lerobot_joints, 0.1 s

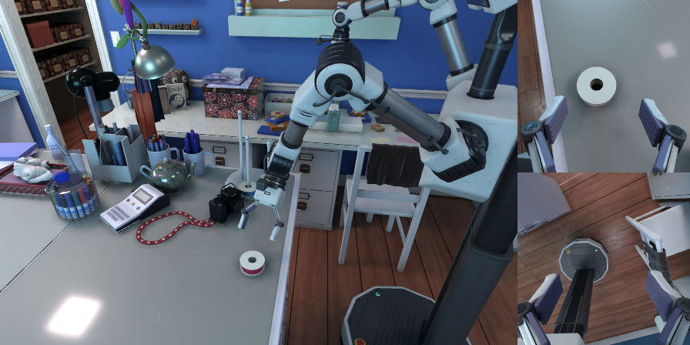R joints 155 0 86 0 -69 0, 564 -248 323, 0 0 -100, 0 -100 0, 96. L joints 134 27 113 -95 -60 155, 475 533 81, -4 71 -70, 100 6 1, 85. Torso joints 778. Camera 120 1090 684, 45 -72 -53, -85 -53 -1
{"right_j1.pos": 155.0, "right_j2.pos": 0.1, "right_j3.pos": 86.2, "right_j4.pos": 0.0, "right_j5.pos": -68.7, "right_j6.pos": 0.0, "right_grip.pos": 100, "left_j1.pos": 134.1, "left_j2.pos": 27.3, "left_j3.pos": 113.3, "left_j4.pos": -94.6, "left_j5.pos": -60.4, "left_j6.pos": 155.3, "left_grip.pos": 88, "t1.pos": 778.1}

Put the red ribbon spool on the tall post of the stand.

{"right_j1.pos": 154.9, "right_j2.pos": 0.1, "right_j3.pos": 86.1, "right_j4.pos": -0.1, "right_j5.pos": -68.7, "right_j6.pos": 0.0, "right_grip.pos": 100, "left_j1.pos": 132.6, "left_j2.pos": 30.3, "left_j3.pos": 110.5, "left_j4.pos": -93.0, "left_j5.pos": -62.0, "left_j6.pos": 154.7, "left_grip.pos": 88, "t1.pos": 778.1}
